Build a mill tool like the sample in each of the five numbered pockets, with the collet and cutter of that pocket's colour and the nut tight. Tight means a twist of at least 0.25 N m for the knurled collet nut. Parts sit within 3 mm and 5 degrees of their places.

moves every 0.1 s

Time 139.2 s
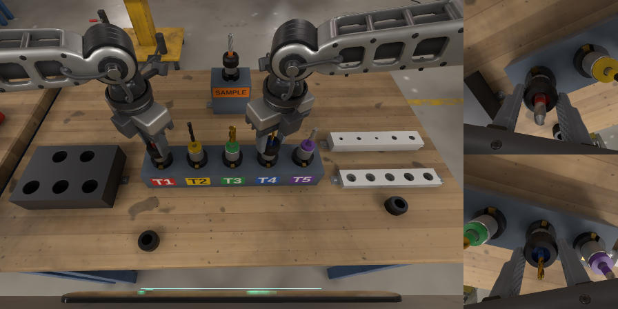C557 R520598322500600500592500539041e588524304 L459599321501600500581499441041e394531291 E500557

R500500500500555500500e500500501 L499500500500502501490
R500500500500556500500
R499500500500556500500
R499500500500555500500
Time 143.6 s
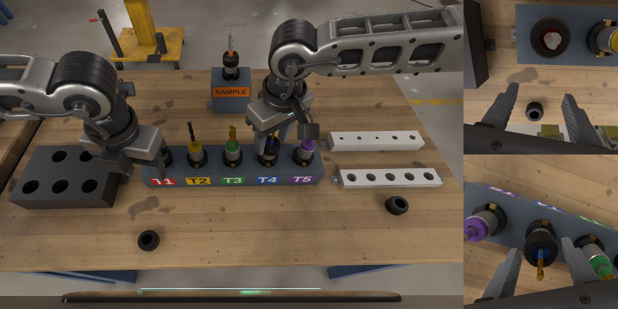C557 R520598322501600500422500438052e588527304 L457598303500600501599500486056e388532285 E500557

R500500500500445500500 L498513476499482500500
R500500500500445500500 L498514476500481500500
R500500500500444500500 L498515477500481500500
R500500500500444500500e500495500 L498515477500482500500e497508494
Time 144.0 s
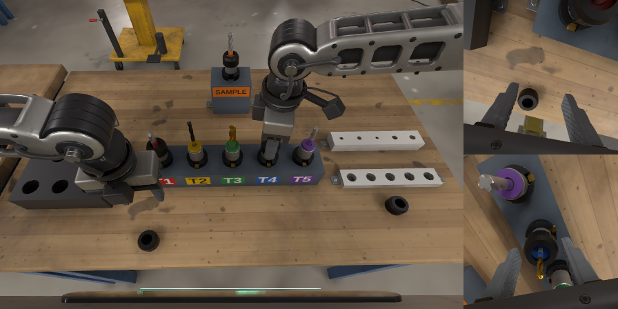C557 R520598322500600500494500400052e588526304 L457604292500600500599500514056e386536282 E500557

R500500500500445500500 L498515476500482500500
R500500500500445500500 L498515476500482500503
R500500500500445500500 L498516478499483500500
R500500500500445500500 L498515481499485500500
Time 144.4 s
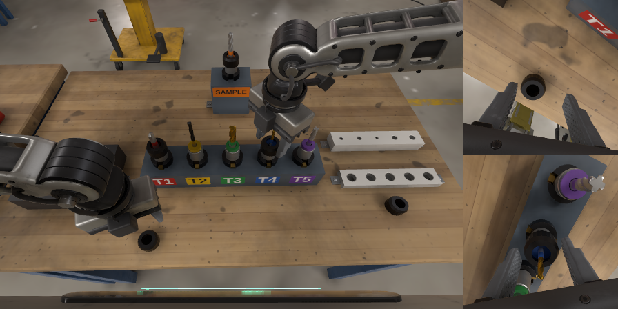C557 R520598322500600501570500428052e588525304 L456611282500600500592500540059e385541278 E500557

R500500500500445500500 L499512486499489500500
R500500500500445500500e499495501 L500510492500494500500
R500500500500445500500 L500506497
R500500500500444500500 L500501499500499500500
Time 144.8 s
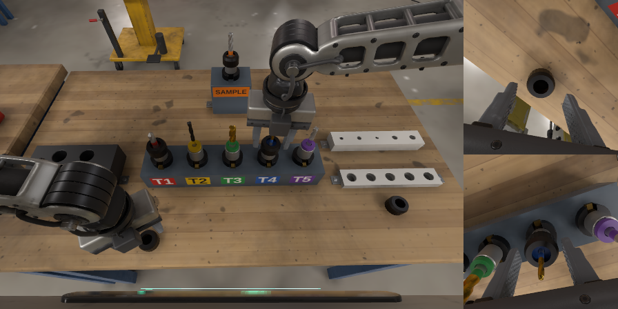C557 R520598322500600500600500503052e588524304 L455615278500600500587500550059e385544277 E500557

R500500500500444500500
R500500500500445499500 L500500500
R500500500500445499500
R500500500500449500500
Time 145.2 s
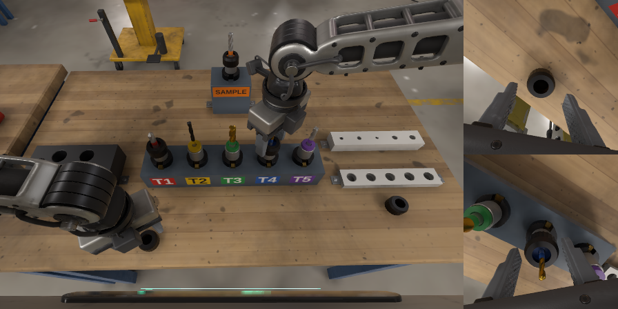C557 R520598322500600500572500569052e587524304 L455615278500600500586500550059e385544277 E500557

R501500500500468500500
R500500500500488500500
hold
hold
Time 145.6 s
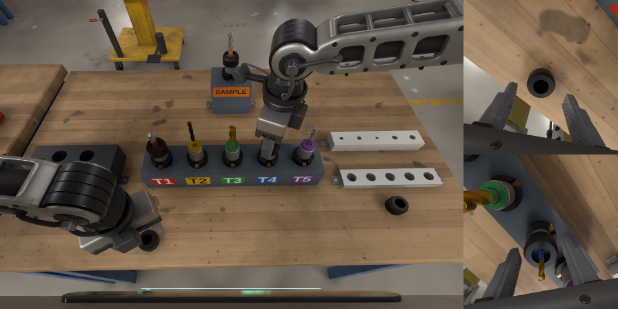C557 R520598322500600500540500592052e587524304 L455615278500600500587500550059e385544277 E500557

R500500500500501500460
R500500500500501500460
R500500500500500500460
R500500500500500500490
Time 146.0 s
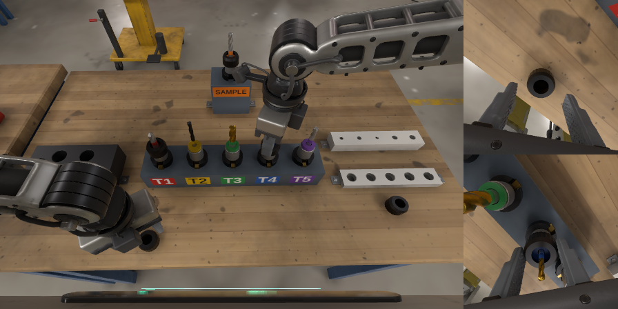C557 R520598322500600500540500591041e587524304 L455615278500600500587500550059e385544277 E500557

R500500500500504500490
R500500500500523500490e500497500 L500504500
R500500500500544500500 L500509501
R500500500500553500500 L500516501
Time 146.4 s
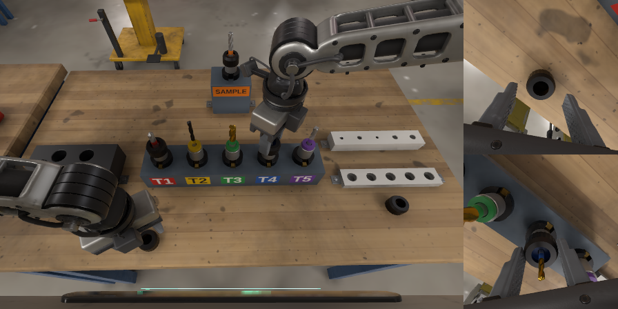C557 R520597322500600500569500573041e587523304 L455617278500600500587500550059e385545277 E500557

R500500500500555500500 L500520500501501500500
R500500500500556500500 L500518500
R500500500500556500500 L499512500
R500500500500555500500e500500500
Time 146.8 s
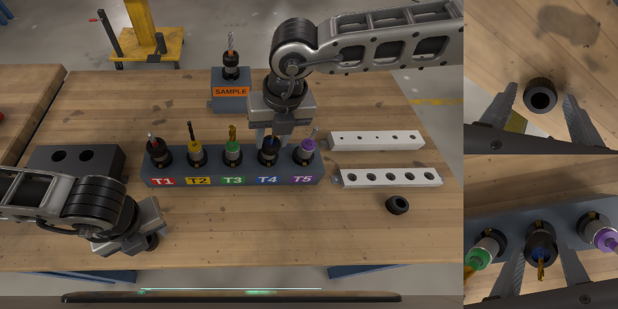C557 R520597322500600500600500498041e588524304 L455624279500600500587500549059e386548276 E500557

R500500499500555500500 L500501500
R499500499500555500500
R499500500500555500500
R499500500500555501500e500500500
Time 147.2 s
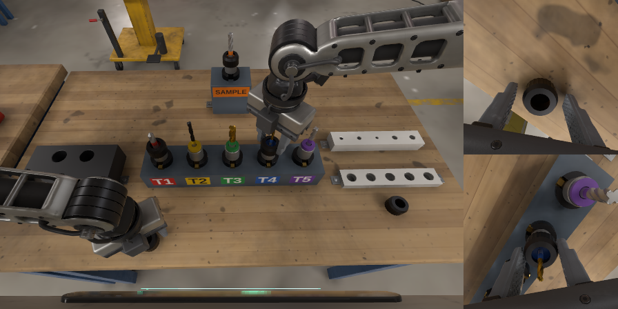C557 R521598322501600500574500432041e588525304 L455625279500600500587500549059e386548276 E500557

R499500500500556501500
R499500500500556500500
R499500500500555500500
R499500500500555500500
